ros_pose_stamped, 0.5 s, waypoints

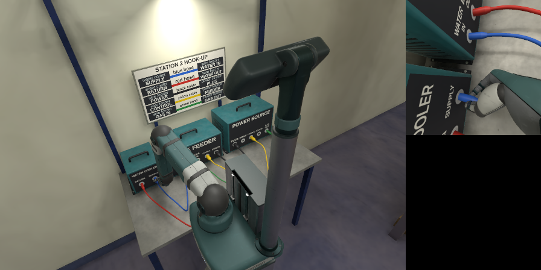R 231 -571 928, 64 -67 -38, -58 -10 -81, 2, tips 15 37 123, 16 62 125, 7 46 62. Base. Camera 220 466 1977, -25 -76 -59, -92 38 -10
pose: {position: {x: 0.2311, y: -0.5709, z: 0.9280}, orientation: {x: -0.496, y: 0.667, z: -0.552, w: 0.071}}
gripper: {position: 0.0021}
thumb: {thumb_x: 0.0148, thumb_y: 0.0368, thumb_z: 0.1234}
index: {index_x: 0.0156, index_y: 0.0623, index_z: 0.1252}
middle: {middle_x: 0.0065, middle_y: 0.0455, middle_z: 0.0624}
base: {forward: 0.0000, left: 0.0000, turn_left: 0.000}

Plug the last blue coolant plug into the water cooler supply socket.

pose: {position: {x: 0.2308, y: -0.5680, z: 0.9280}, orientation: {x: -0.496, y: 0.664, z: -0.555, w: 0.070}}
gripper: {position: 0.0000}
thumb: {thumb_x: 0.0199, thumb_y: 0.0596, thumb_z: 0.1135}
index: {index_x: 0.0200, index_y: 0.0371, index_z: 0.1142}
middle: {middle_x: 0.0065, middle_y: 0.0456, middle_z: 0.0624}
base: {forward: -0.0001, left: 0.0000, turn_left: 0.000}
